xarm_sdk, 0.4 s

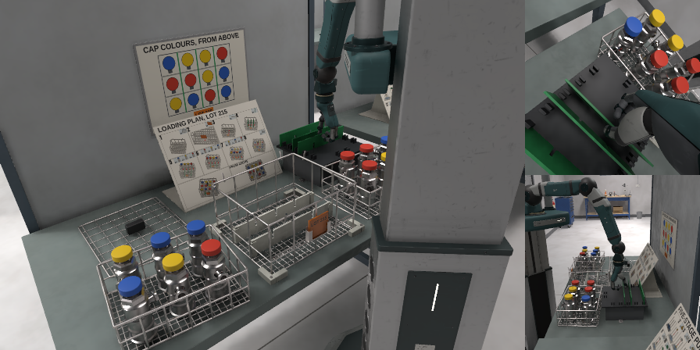R 532 254 900, 41 44 -80, -55 -58 -60, 7, tips 17 47 122, 23 68 98, 5 71 103. Base. Camera -835 268 1443, 87 14 -46, 13 -99 -6
arm.set_servo_cartesian([531.8, 254.5, 899.9, -143.1, 0.0, -43.2])
arm.set_gripper_position(64)
arm.move_thumb(16.7, 47.2, 121.7)
arm.move_index(22.8, 68.1, 98.0)
arm.move_middle(4.7, 70.8, 103.3)
base.move(0.0, 0.0, 0.0)

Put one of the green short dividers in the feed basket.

arm.set_servo_cartesian([531.8, 254.4, 876.2, -143.0, 0.0, -43.2])
arm.set_gripper_position(61)
arm.move_thumb(16.8, 47.5, 121.6)
arm.move_index(22.8, 68.0, 98.1)
arm.move_middle(4.7, 71.1, 103.3)
base.move(0.1, 0.0, 0.0)
